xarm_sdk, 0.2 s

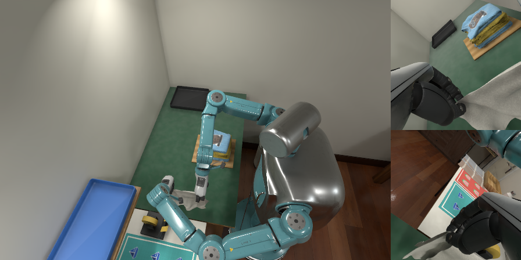R 410 79 191, 1 0 -100, 20 98 0, 0, tips 16 44 122, 21 56 125, 4 55 123. L 566 63 191, 0 1 -100, -8 100 1, 0, tips 16 -43 122, 21 -56 124, 4 -55 124. Base. Camera 356 466 1195, 10 -61 -78, -99 -9 -5
right.set_servo_cartesian([410.5, 78.7, 190.8, 179.7, 0.3, 168.6])
right.set_gripper_position(0)
right.move_thumb(15.8, 43.8, 122.2)
right.move_index(21.3, 55.8, 124.8)
right.move_middle(4.1, 55.4, 123.4)
left.set_servo_cartesian([566.3, 63.4, 191.1, 179.7, 0.1, -175.4])
left.set_gripper_position(0)
left.move_thumb(15.6, -42.7, 121.9)
left.move_index(21.1, -56.3, 124.2)
left.move_middle(4.0, -55.0, 123.8)
base.move(0.0, 0.0, 0.0)

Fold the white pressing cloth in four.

right.set_servo_cartesian([410.3, 78.5, 190.8, 179.7, 0.3, 168.6])
right.move_thumb(16.8, 54.1, 118.0)
right.move_index(19.9, 46.6, 121.5)
right.move_middle(4.2, 54.2, 122.8)
left.set_servo_cartesian([566.3, 63.2, 191.2, 179.7, 0.2, -175.4])
left.move_thumb(16.6, -52.3, 118.1)
left.move_index(20.5, -48.5, 121.2)
left.move_middle(4.2, -54.2, 122.8)
base.move(0.0, -0.1, 0.0)
